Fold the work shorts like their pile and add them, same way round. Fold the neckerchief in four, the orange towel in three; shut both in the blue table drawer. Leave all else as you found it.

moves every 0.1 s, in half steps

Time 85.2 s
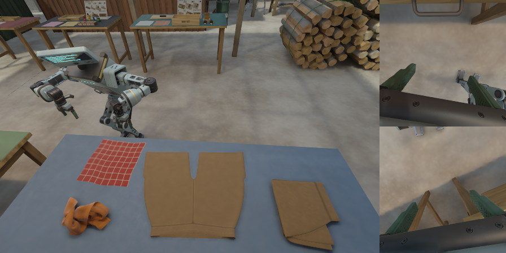C546 R259722498501600500595499468110e196685539 L363745489500600500405500532110e417686544

hold
E510496
E536486
E569472
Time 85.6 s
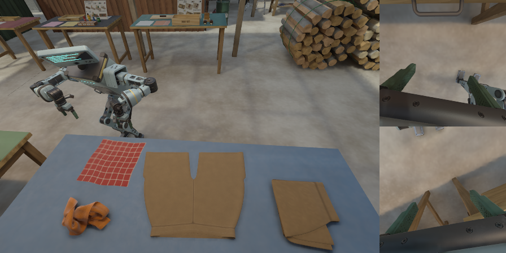C546 R259722498501600500595499468110e196685539 L363745489500600500405500532110e417686544

E598461
E610456
E602459
E575470
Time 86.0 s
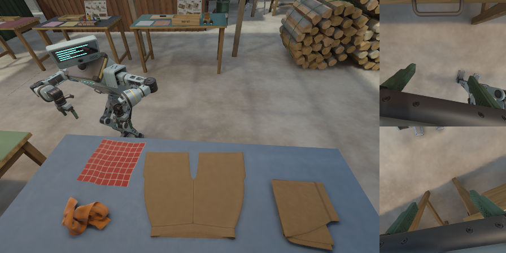C546 R259722498501600500595499468110e196685539 L363745489500600500405500532110e417686544

hold
hold
hold
hold
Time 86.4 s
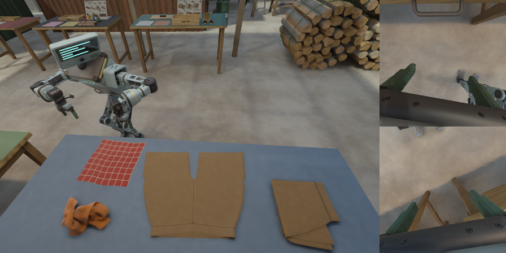C546 R259722498501600500595499468110e196685539 L363745489500600500405500532110e417686544

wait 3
E494500
E478500
E454500
E425500
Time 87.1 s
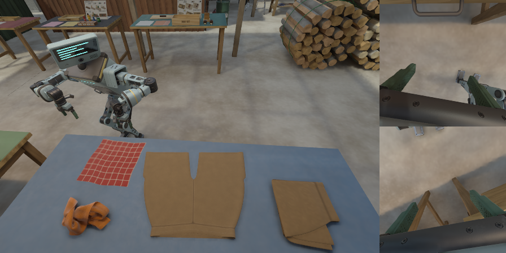C546 R259722498501600500595499468110e196685539 L363745489500600500405500532110e417686544

E397500
E372500
E353500
E339500
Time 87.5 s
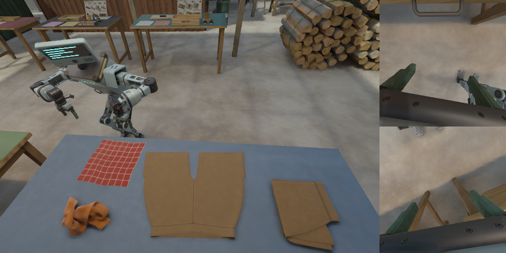C546 R259722498501600500595499468110e196685539 L363745489500600500405500532110e417686544

E332500
E331500
E337500
E349500
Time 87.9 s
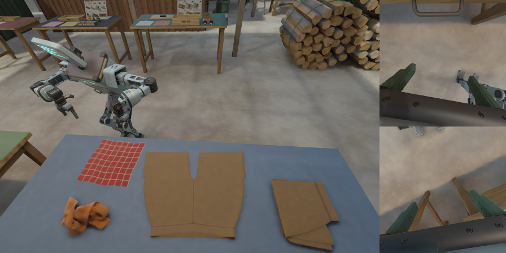C546 R259722498501600500595499468110e196685539 L363745489500600500405500532110e417686544

E367500
E391500
E418500
E449500
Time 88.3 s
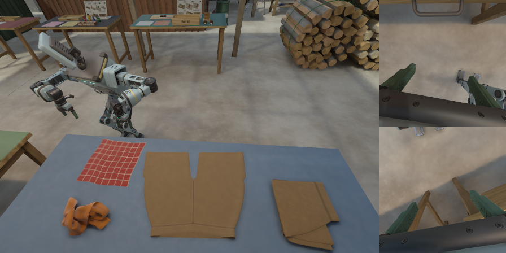C546 R259722498501600500595499468110e196685539 L363745489500600500405500532110e417686544

hold
hold
hold
hold
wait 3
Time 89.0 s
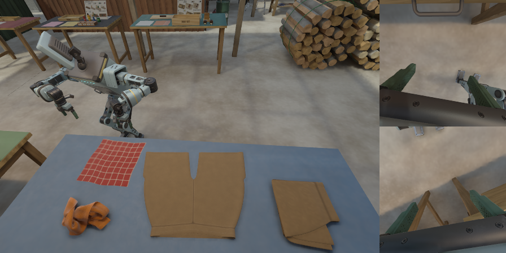C546 R259722498501600500595499468110e196685539 L363745489500600500405500532110e417686544

R500496500 L500496500
R500488500e501488503 L500488500e500496500
R500478500e503478504 L500480500e501496503
R500470500e504468506 L500472500e501498503
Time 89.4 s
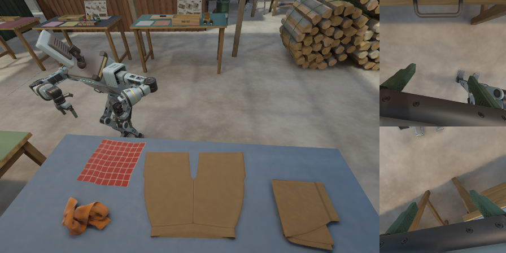C546 R259719498501600500595499468110e197682540 L363742489500600500405500532110e417685544

R502466501e504462506 L500464500e499498502
R500456500e504456506 L499454497498500499500e497496501
R500450500500500500500e504454506 L499452502e497494501
R500446500e504452506 L498446499e496488498
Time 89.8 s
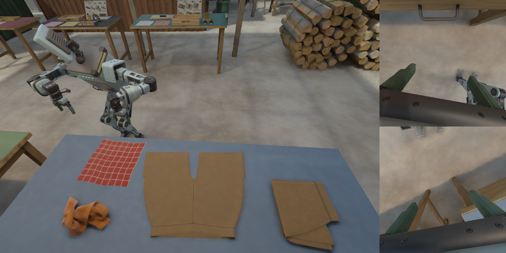C546 R259710498501600500595499468110e198673541 L363733489500600500405500532110e417684544

R500458500e504458506 L498456499e496486498
R500460500e504458506 L500460500e497480501
R500454500e504452506 L501454498500500500500e497474501
R500452500e504452506 L501452498e497472501
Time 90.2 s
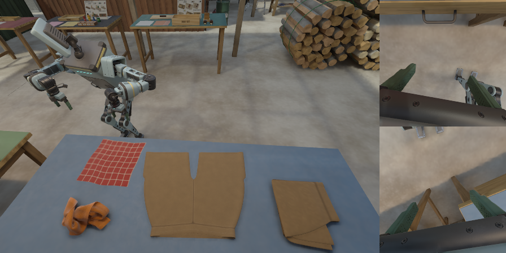C546 R259698498501600500595499468110e199663542 L363721489499600499405500532110e416679544

R498456499499500502500e504454506 L500456500e497472501
R498456499e504452506 L498458499e497470501
R500454500e503450508 L498454499e497468501
R500452500498500499500e503450508 L498452499e497466501
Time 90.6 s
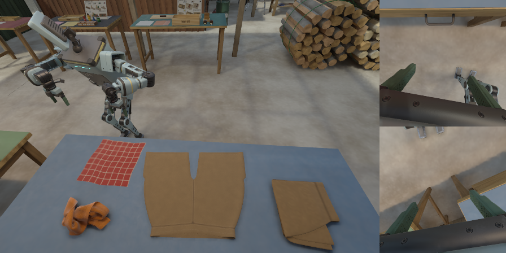C546 R259688498500600499595500468110e200652544 L363711489499600500405500532110e415672544

R500454500e503450508 L500452500e497466501
R500454500e505450509 L500452500498500499500e496466503
R500454500e507450508 L500454500e496464503
R500450500e508446511 L498452499e496462503
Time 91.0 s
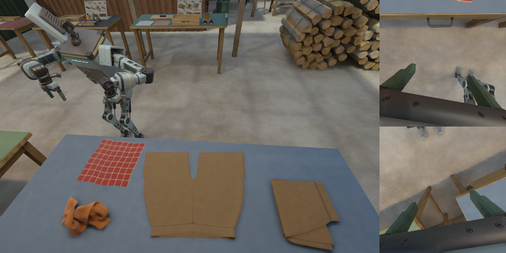C546 R259678498500600499595499468110e200641546 L363701489500600499405500532110e414665544

R500452500e508446511 L498452499e496462503
R502456501e509448513 L500456500499500502500e496464505
R502456501e511446514 L500454500e496466505
R500456500499500502500e510448516 L500456500e494466504
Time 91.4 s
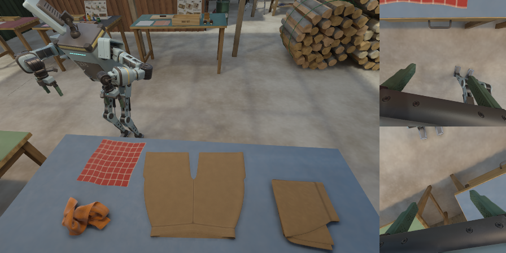C546 R259667498500600498595499468110e202629549 L363691489499600498405499532110e413657545

R500462500e512452517 L500462500e492468503
R500462500e514452518 L500462500e492468503
R500462500e515454520 L500462500e490470502
R500468500e518458522 L497466501501502498500e489474504
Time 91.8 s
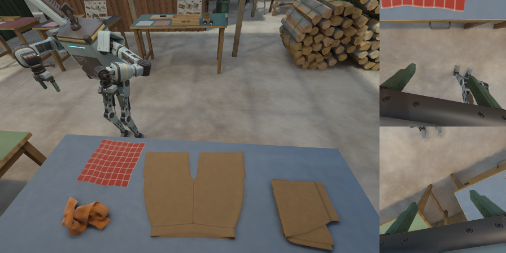C546 R259659498500600498595500468110e206619552 L363683489499600499405499532110e412650545

R500476500501500498500e522462524 L499474502e488474507
R500486500e524470525 L500482500e488480507
R500498500503500499500e517486515 L500494500503500499500e489492504
R498508499 L499506502
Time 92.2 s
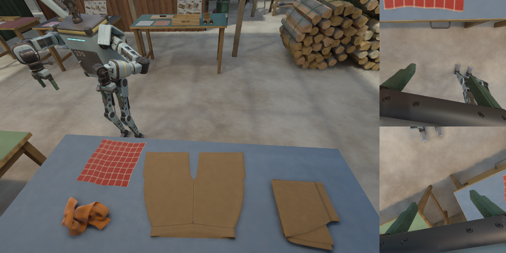C546 R259657498501600500595499468110e210612557 L363680489499600500405499533110e409646547

hold
hold
hold
R502494501500500500500
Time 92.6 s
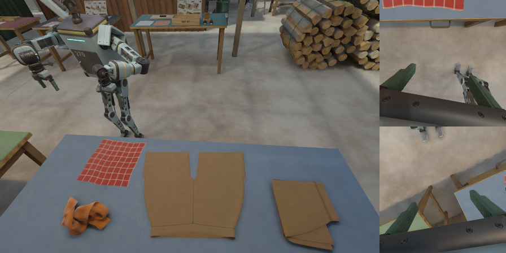C546 R259658498501600500595499468110e210613557 L363681489500600500405499533110e409646546

E503500
E517502
R500498500 E542506
E573511
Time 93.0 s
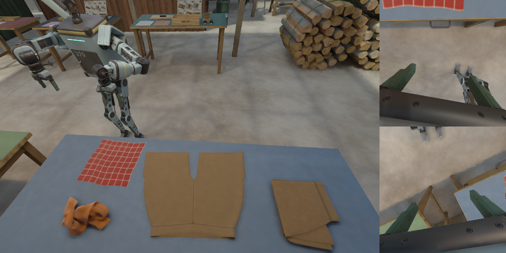C546 R259658498501600500595499468110e210613557 L363681489500600500405499533110e409646546

E603515
E629519
E648521
E658523
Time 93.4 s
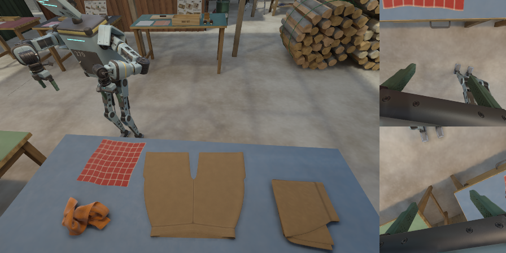C546 R259658498501600500595499468110e210613557 L363680489500600500405499533110e409646546

E661523
E654522
E640520
E617517
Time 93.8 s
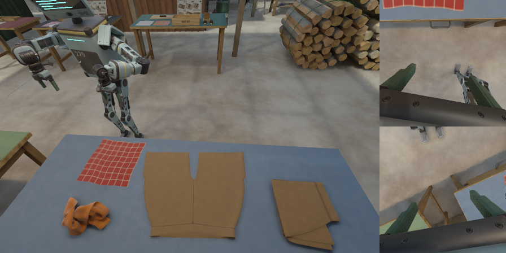C546 R259658498501600500595499468110e210613557 L363680489499600500405499533110e409646546

E589513
E556508
hold
hold
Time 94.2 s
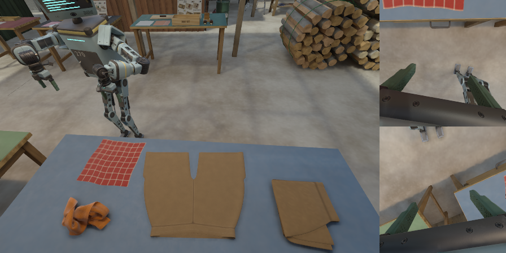C546 R259658498501600500595499468110e210613557 L363680489499600500405499533110e409646546

hold
hold
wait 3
B500502501
B500505503
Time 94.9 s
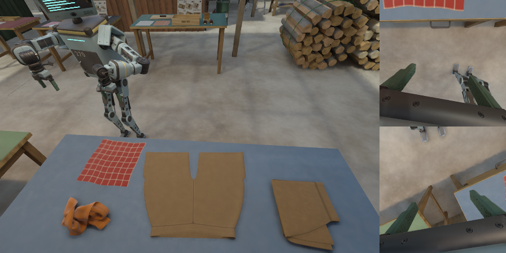C546 R260657498501600500595499468110e211613557 L364680489500600500405500532110e409646546

L503500499 B500510506
B500515508
B501519511
B501523513
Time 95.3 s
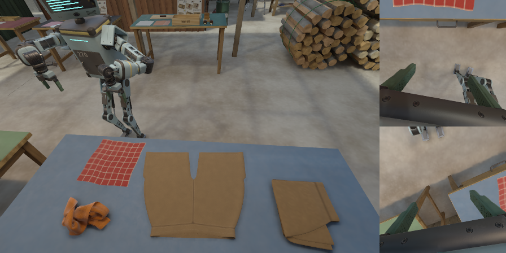C546 R270657495501600500596499471110e218613553 L374680489500600500405500530110e417646547

B500527515
B500530517
B500532519
B501535520
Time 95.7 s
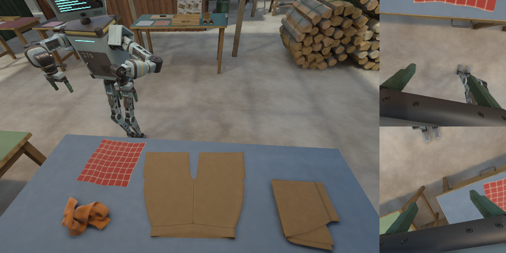C546 R289657490501600500597499476110e233613545 L394680489499600500403500525110e432646550

B501536521
B500537521
B500537521
B500537521
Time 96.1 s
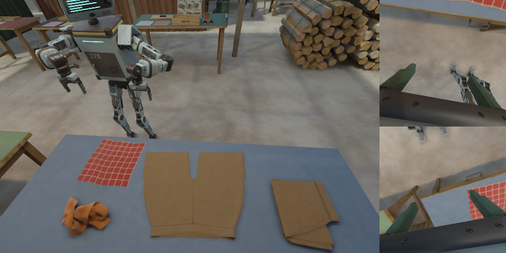C546 R313657485501600500598499482110e254613536 L417680491499600500402499518110e452646554

B500536521
B500534520
B501532518
B501529517
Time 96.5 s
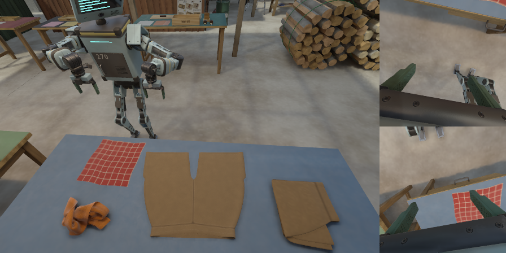C546 R332657482501600500599499487110e273613530 L436680494499600500401499513110e470646559

B500526515
B500523513
B501519510
B501514508
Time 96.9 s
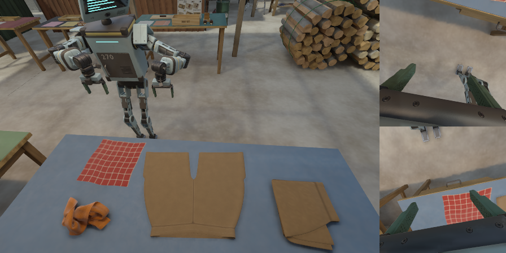C546 R349657480500600500600500491110e286613526 L452680497499600500400499509110e482646563

B500509506
B500504503
B500502500
B501502500
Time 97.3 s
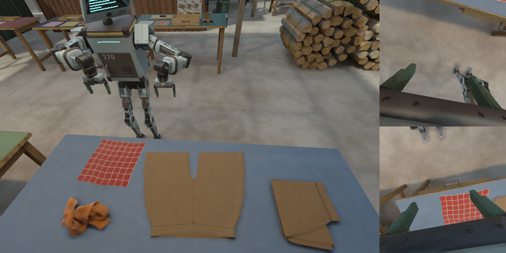C546 R351657480501600500600499492110e290613525 L454680497499600500400499508110e485646564

B501504500
B502506500
B503509500
B504511500
